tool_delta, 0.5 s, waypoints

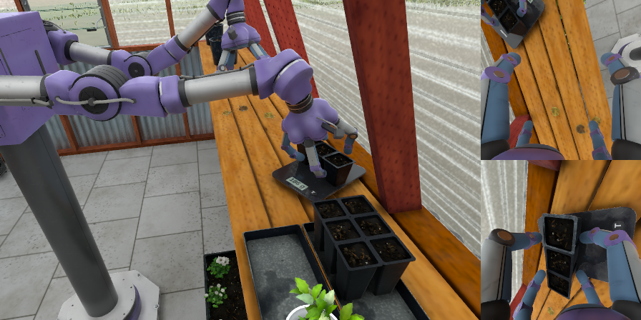R 204 419 699, 42 87 25, -88 33 33, 104, tips 0 -62 178, 62 0 179, 0 62 178, -62 0 179. L 13 308 998, 16 95 -25, -81 -2 -58, 195, tips 0 110 179, 110 0 179, 0 -110 179, -110 0 179. Camera 1484, -2 53 85, 100 4 0

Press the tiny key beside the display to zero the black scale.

R515503461500500500499t500500500i500500500m500500500r499500500 L500500500
